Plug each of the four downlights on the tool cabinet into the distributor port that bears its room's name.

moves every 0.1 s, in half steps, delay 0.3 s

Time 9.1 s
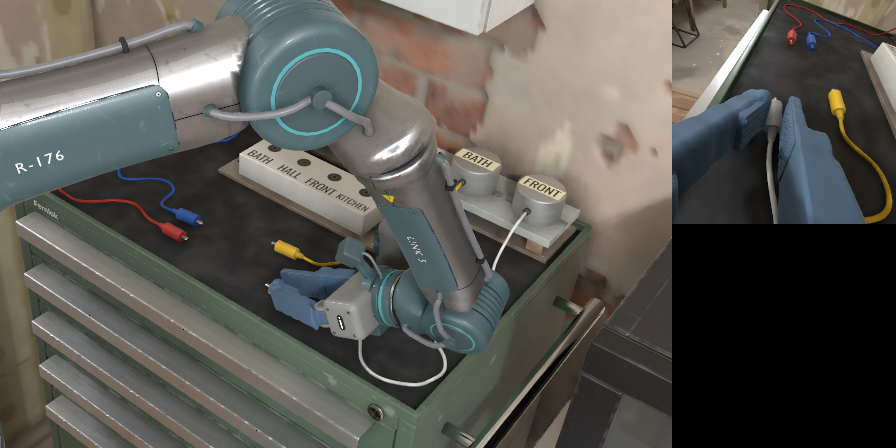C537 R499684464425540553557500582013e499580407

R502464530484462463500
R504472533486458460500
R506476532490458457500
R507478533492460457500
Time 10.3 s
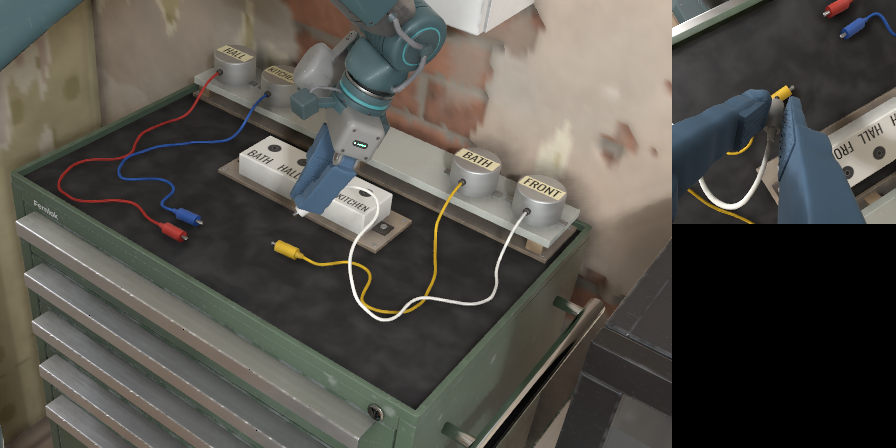C537 R504666484467594497480496598013e471552429

R514494569525466457500
R514498573528468458500
R511504570530472462500
R512514564529474469500
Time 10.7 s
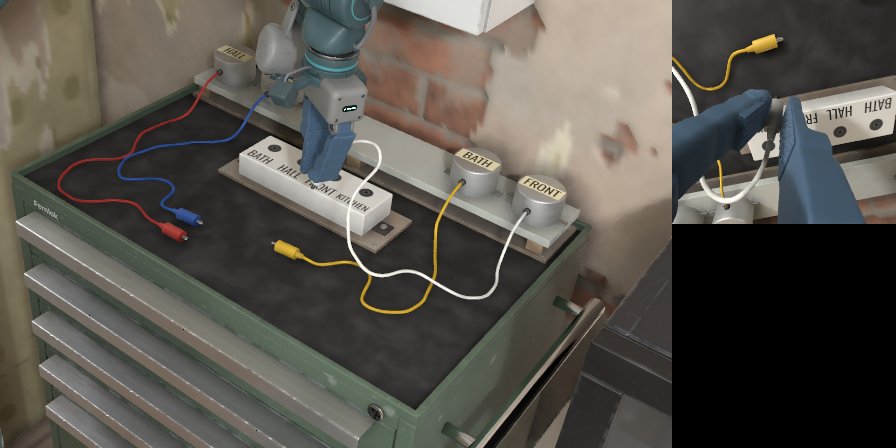C537 R507664498498600506452493588013e461544432

R508524546523480477500
R505530528516488485500
R502526513
R500518503
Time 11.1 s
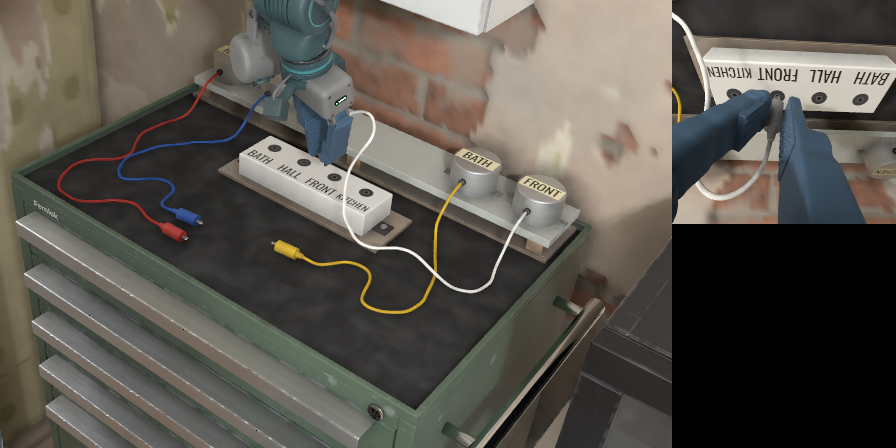C537 R510666512519594528434492574013e456542435

R500508497
hold
hold
hold
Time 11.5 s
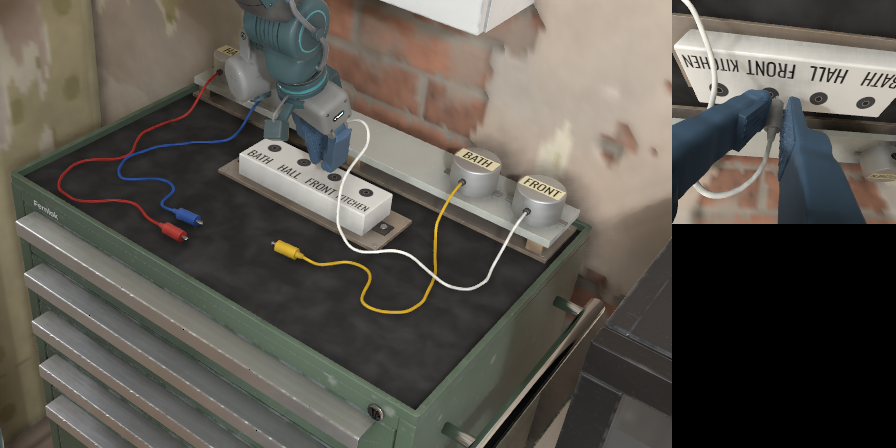C537 R510672515522592533431491572013e456546437

hold
hold
R497496497
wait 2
R500496497
hold
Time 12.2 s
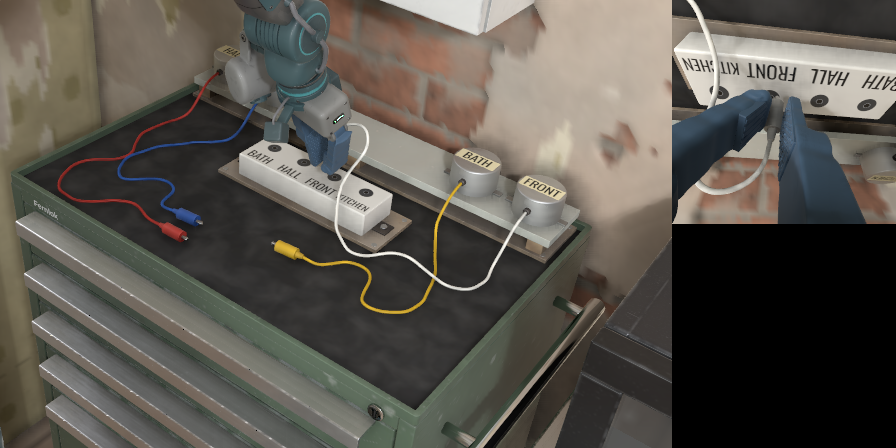C537 R510672515522592533431491572013e457546437

hold
R506498497507500490500
R513498495514502480500
R508498497514502483500
hold
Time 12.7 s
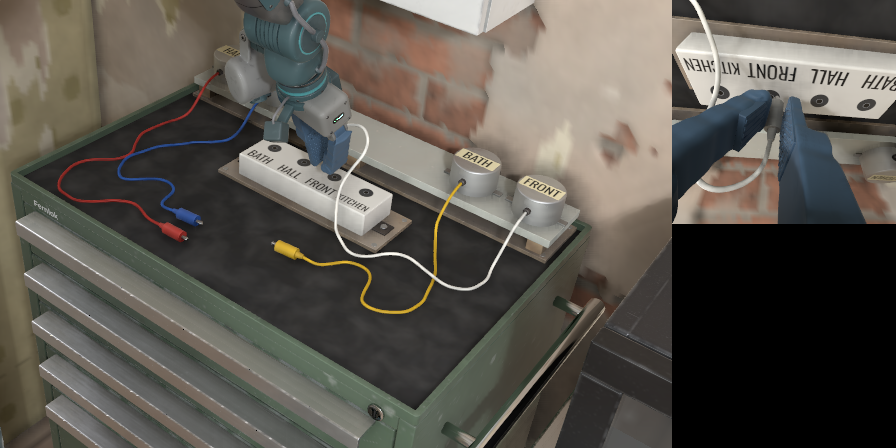C537 R510672515522592533431491572013e457546437

R499500499
R499508499
R497512497
R497512497
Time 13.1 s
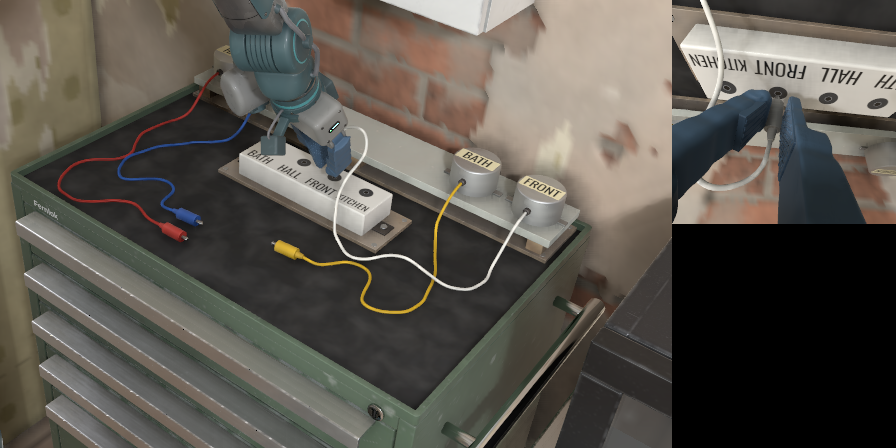C537 R512672514531586539431493572013e456545437

R497510497
R496510496
R496512496
R496514496
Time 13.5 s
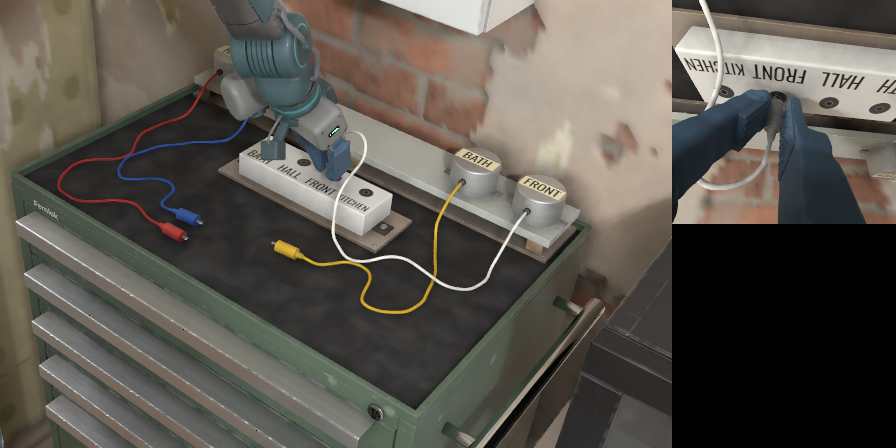C537 R512674515531586539431493572013e456546437

R496514496
R496516496
R496518496
R494520495
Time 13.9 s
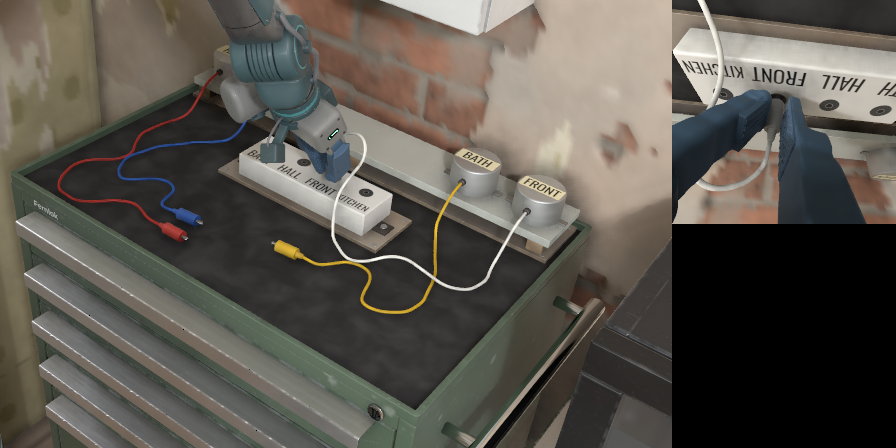C537 R512674515532586540431493572013e456546438

R494522495
R494522495499500501500
hold
R494518492
